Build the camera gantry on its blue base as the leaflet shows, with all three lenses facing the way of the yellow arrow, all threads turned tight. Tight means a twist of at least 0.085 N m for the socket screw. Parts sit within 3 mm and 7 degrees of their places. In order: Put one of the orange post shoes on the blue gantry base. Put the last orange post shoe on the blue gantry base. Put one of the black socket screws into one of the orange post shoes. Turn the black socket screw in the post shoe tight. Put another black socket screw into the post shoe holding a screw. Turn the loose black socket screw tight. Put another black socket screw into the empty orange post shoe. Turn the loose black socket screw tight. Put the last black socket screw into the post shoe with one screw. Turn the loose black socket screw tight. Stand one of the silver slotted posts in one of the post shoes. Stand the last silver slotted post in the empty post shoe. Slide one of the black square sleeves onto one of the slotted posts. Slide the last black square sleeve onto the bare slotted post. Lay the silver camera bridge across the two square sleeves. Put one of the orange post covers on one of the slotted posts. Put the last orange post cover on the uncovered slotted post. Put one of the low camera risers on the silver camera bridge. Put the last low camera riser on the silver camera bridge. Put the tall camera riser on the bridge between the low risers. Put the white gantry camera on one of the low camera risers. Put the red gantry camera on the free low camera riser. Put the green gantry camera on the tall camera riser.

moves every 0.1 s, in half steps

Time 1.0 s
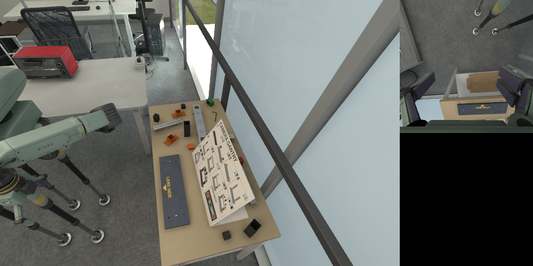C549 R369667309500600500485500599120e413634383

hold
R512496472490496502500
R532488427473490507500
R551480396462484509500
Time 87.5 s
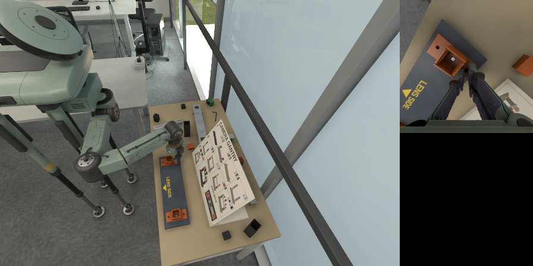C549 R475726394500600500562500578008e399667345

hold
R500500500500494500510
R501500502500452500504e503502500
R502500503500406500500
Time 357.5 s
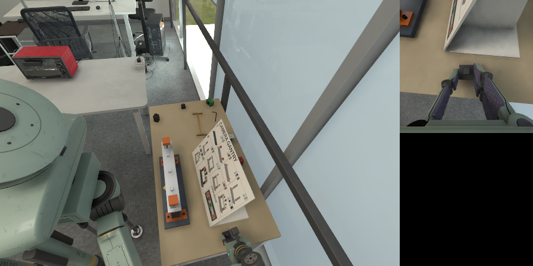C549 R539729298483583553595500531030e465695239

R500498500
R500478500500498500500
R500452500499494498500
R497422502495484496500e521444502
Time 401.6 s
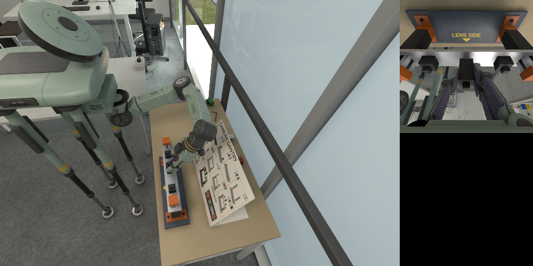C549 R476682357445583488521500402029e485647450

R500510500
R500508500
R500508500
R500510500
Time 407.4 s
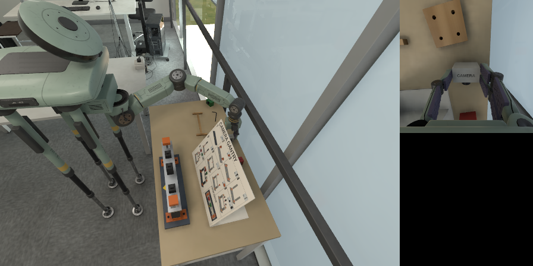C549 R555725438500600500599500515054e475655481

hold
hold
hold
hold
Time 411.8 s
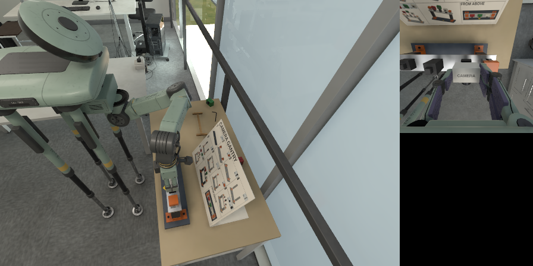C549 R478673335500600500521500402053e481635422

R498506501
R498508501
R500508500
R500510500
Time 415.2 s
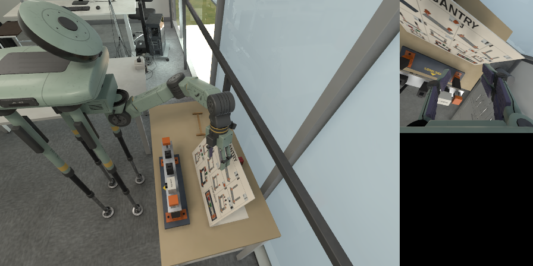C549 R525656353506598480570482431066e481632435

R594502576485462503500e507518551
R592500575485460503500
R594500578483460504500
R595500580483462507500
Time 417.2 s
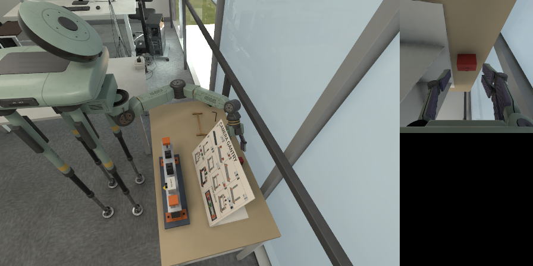C549 R560714405518583447595500532066e474675487

R506522488501498502500
R512544475
R511548470
R508536477502498499500
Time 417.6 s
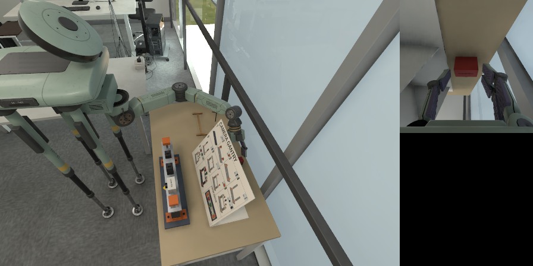C549 R562722400518583447594501533067e476678484

R504524485
R502518489
R503512493
R502506496500500500479
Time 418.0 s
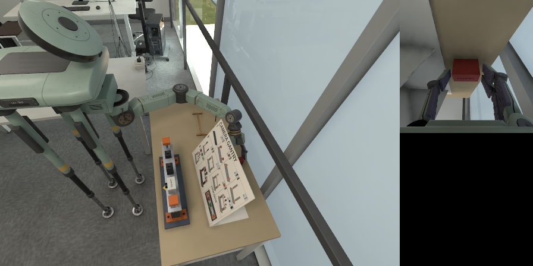C549 R562726398519583448594500534066e477680482

hold
hold
hold
hold
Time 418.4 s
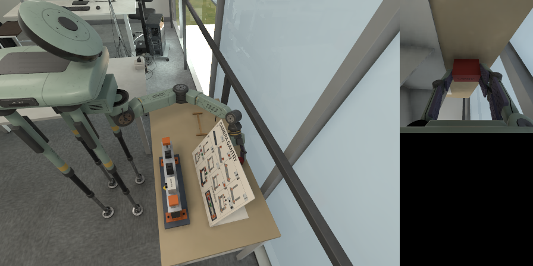C549 R562726397518583448594500534054e477680482

hold
hold
hold
R500496500
R500472500
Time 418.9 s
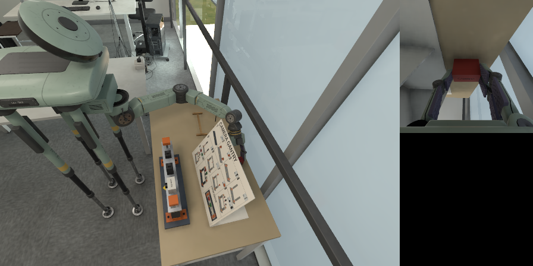C549 R562725397518583448594500534053e477680482

R500444500
R500410500
R497386500
R496372498
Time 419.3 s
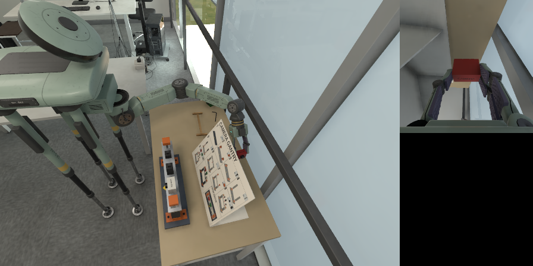C549 R562704398519583448594500534053e478670481

R493374497
R492372496500502500500
R489374498502506499500
R483378497506518498500e507440458
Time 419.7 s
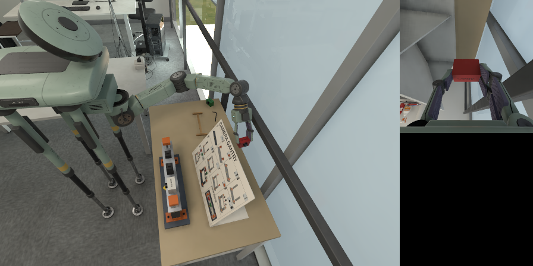C549 R560676397517584448595499530053e477655477

R474378494510530498500e511440443
R461388490512538499500
R446396489513542498500
R421424485512546499500
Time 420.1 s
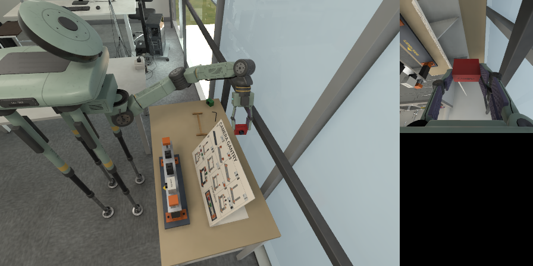C549 R550652395504588453600496501053e479642465

R401454481513548501500
R389478480511552502500
R386494480508554504500
R386502480506554505500
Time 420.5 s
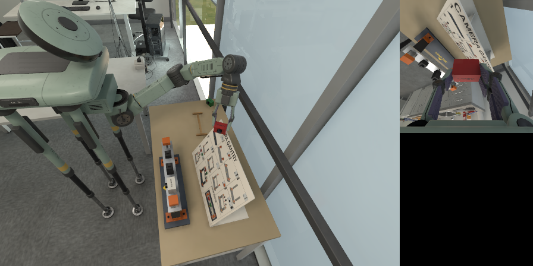C549 R526648390486591461593498463053e477638465

R386504480503554505500
R386502480502554506500e508518501
R383502479501554509500
R384504477498554511500
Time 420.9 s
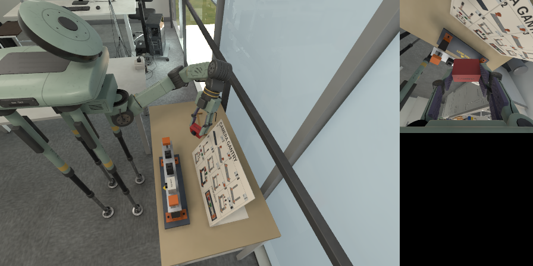C549 R501648385469591472571502430053e478641466

R385506478495552511500
R386520480494550512500
R391538481494548512500e510522498
R418570484492544513500e512536504
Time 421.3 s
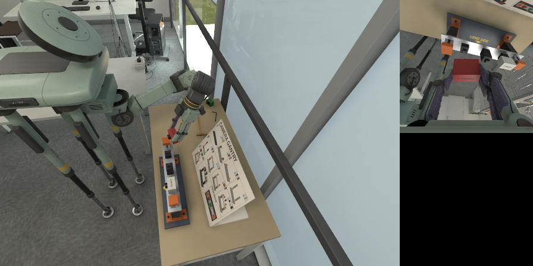C549 R479652380456588481545503411053e480645465

R443596489492540513500e509540513
R469598495494530512500e509542513
R487578499496520508500e505532511
R496546501495512503500e503516508
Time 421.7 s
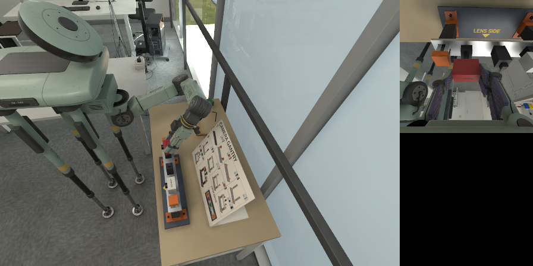C549 R471672379445583489521501402053e482653467

R500514500
R500502500500500500500
hold
hold
R500502500
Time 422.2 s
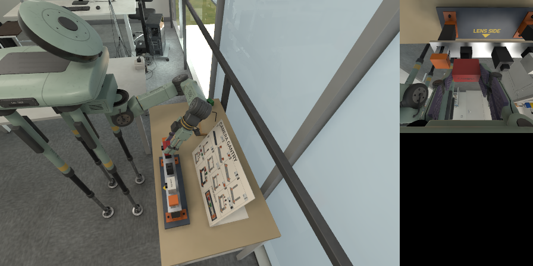C549 R471673379445583488521500402053e482653468

R498506501499498498500
R498508501
R500508500
R500510500
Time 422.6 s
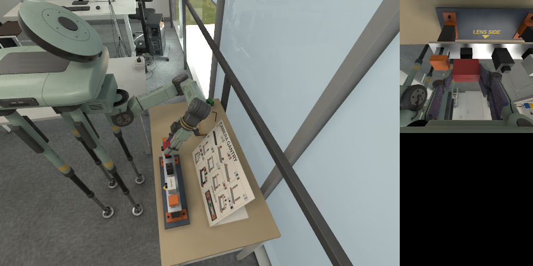C549 R471675379446583488522500402053e481654469

R500510500
R500508500
R500508500
R500510500
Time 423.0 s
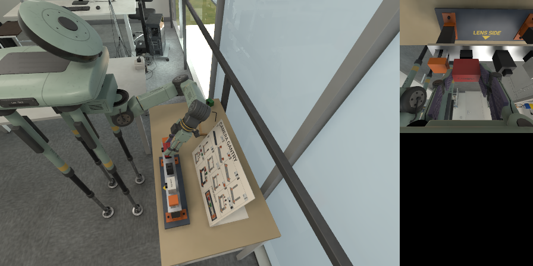C549 R471677379446583488522500402053e482655469

R500510500
R500510500
R500508500
hold
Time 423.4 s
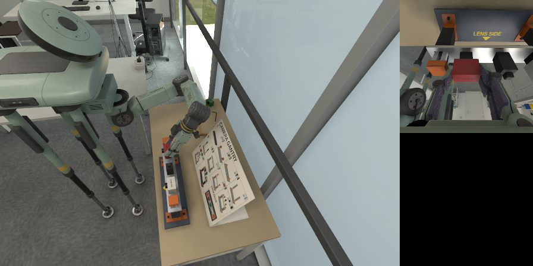C549 R471678379446583488522500402053e482656469

R500498500
hold
R500498500
hold
R500498500
hold
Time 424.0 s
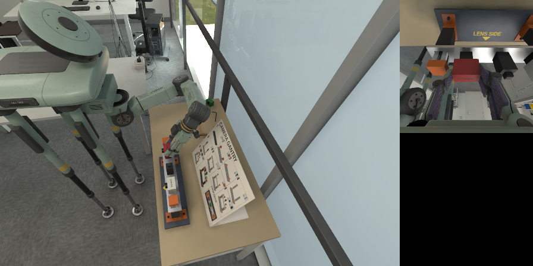C549 R471678379446583488522500402053e482656469

R500498500500500500510
R500498500500500500509
hold
hold
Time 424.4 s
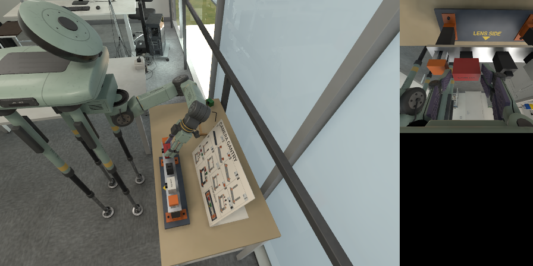C549 R471678379446583488522500402062e482656469

R506490501
R519470503
R533468526502500499500
R543490568504496495500e467468547
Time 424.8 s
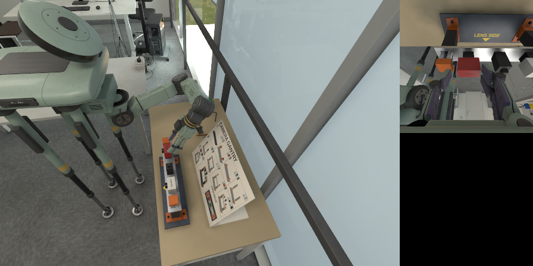C549 R476673383446584488522500402063e481653469

R548514603507494493514e452476578
R546526614508494490500e442478585
R546532614508492490500e440484578
R543532614508492487500e438486572
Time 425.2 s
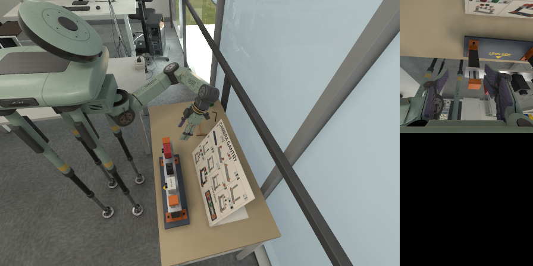C549 R486679408453588489528503404077e469648486

R542534612508492487500e434480563
R543536614508492487500e438490558
R544536616510490486500
R543536614510490486500e442492546
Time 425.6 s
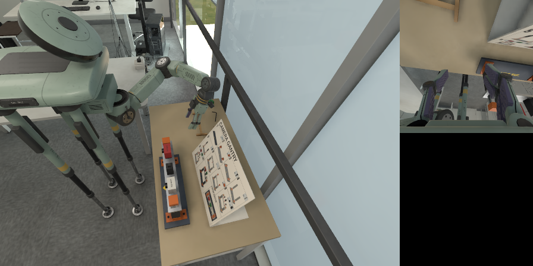C549 R494687433463592491535506407077e455647499

R543536614509490484500e439484538
R543534614509488484500
R544536616509488484500
R545536613507490483500
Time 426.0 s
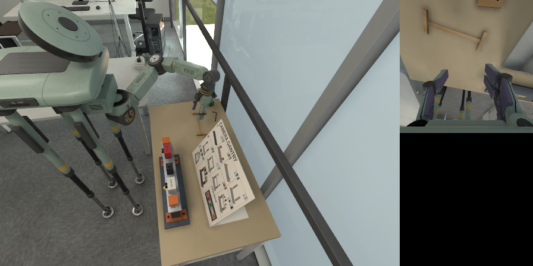C549 R503694459474596494544506410077e443647507

R544536611506488484500
R542536612506488484500
R545536613506490484500
R544536611507490485500
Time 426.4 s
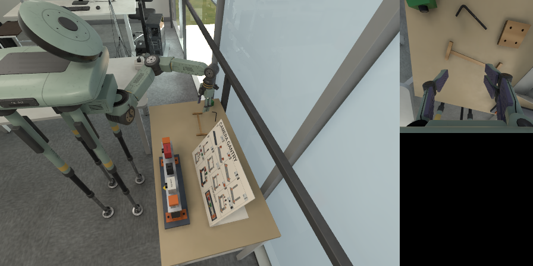C549 R512702484485599496552504415077e436652512

R544536611507490485500
R545536613505490487500
R546536612504490485500
R545538610505490487500
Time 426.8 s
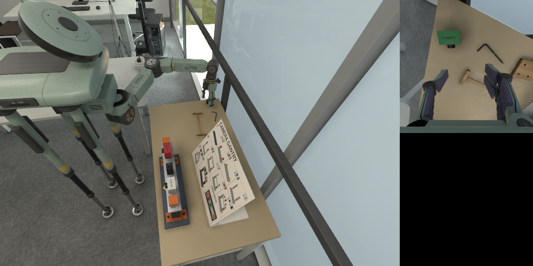C549 R521710509495600498559502419077e434657514

R541538603504492488500
R533532579503496490500
R525524556503496493500
R514512524
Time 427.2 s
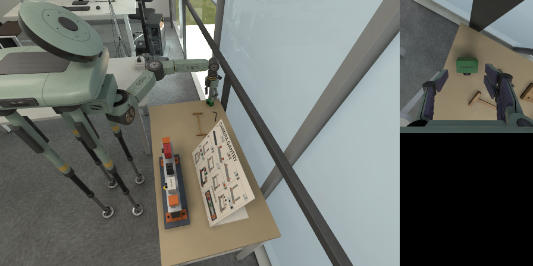C549 R526716525499600499562500422077e437662514

hold
hold
hold
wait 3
R502500499
